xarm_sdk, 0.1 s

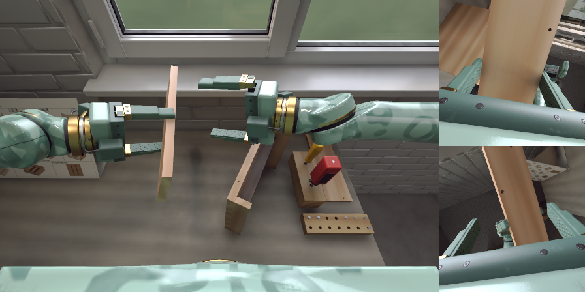R 391 14 419, 27 95 -19, -14 -15 -98, 110. L 363 110 390, 33 -89 -33, 9 -32 94, 89. Base. Head 0 55. Camera 108 0 705, 57 0 -82, 0 -100 0
right.set_servo_cartesian([390.6, 14.0, 419.3, -100.7, 5.3, -16.9])
right.set_gripper_position(846)
left.set_servo_cartesian([362.9, 110.0, 390.2, 109.1, -1.5, 19.7])
left.set_gripper_position(691)
base.move(0.0, 0.0, 0.0)
head.move(0.0, 55.0)

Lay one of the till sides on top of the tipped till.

right.set_servo_cartesian([391.3, 13.7, 419.1, -100.8, 5.3, -17.0])
left.set_servo_cartesian([363.7, 99.8, 407.4, 97.3, 4.1, 17.9])
left.set_gripper_position(613)
base.move(0.1, 0.1, 0.0)
head.move(-0.1, 55.0)
